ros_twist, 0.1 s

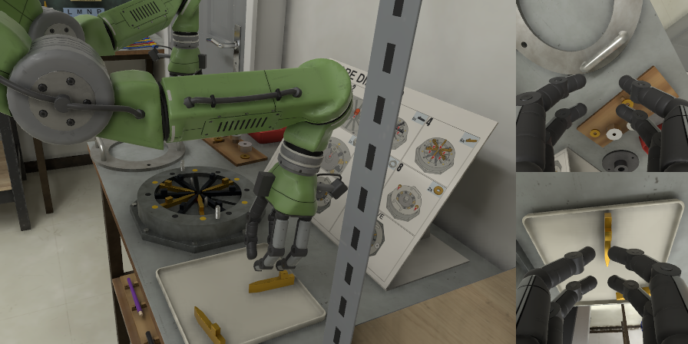R 463 -176 60, -23 -1 -97, 7 -100 -1, 12, tips 18 -14 147, 18 14 146, -18 14 147, -18 -14 146. L 438 371 109, 0 0 -100, 52 85 0, 34, tips 18 25 147, 18 -25 147, -18 -25 147, -18 25 147. Base. Camera 257 -685 472, 30 84 -44, 95 -31 6

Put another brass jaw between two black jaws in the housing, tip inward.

right_twist: {linear: {x: 0.020, y: -0.019, z: -0.016}, angular: {x: 0.00, y: 0.00, z: 0.00}}
right_gripper: {position: 0.012}
right_thumb: {thumb_x: 0.000, thumb_y: 0.000, thumb_z: 0.000}
right_index: {index_x: 0.000, index_y: 0.000, index_z: 0.000}
right_middle: {middle_x: 0.000, middle_y: 0.000, middle_z: 0.000}
right_ring: {ring_x: 0.000, ring_y: 0.000, ring_z: 0.000}
left_twist: {linear: {x: 0.000, y: 0.000, z: 0.000}, angular: {x: 0.00, y: 0.00, z: 0.00}}
left_gripper: {position: 0.034}
left_thumb: {thumb_x: 0.000, thumb_y: 0.000, thumb_z: 0.000}
left_index: {index_x: 0.000, index_y: 0.000, index_z: 0.000}
left_middle: {middle_x: 0.000, middle_y: 0.000, middle_z: 0.000}
left_ring: {ring_x: 0.000, ring_y: 0.000, ring_z: 0.000}
cmd_vel: {linear: {x: 0.000, y: 0.000}, angular: {z: 0.00}}
